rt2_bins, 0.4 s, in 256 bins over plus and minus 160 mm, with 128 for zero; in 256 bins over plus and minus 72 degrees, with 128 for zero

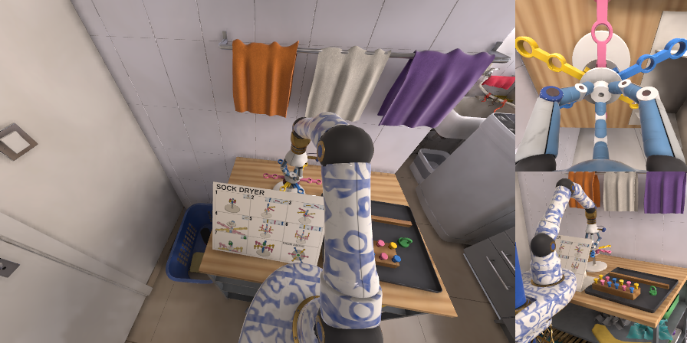R 593 102 157, 0 0 -100, -88 48 0, 24, tips 0 -20 144, 17 10 144, -18 9 144. Base. Camera 18 164 796, 66 11 -74, 17 -99 0

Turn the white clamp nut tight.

0 127 127 128 128 129 56 239 128 128 128 128 128 128 128 128 128 128 128 128
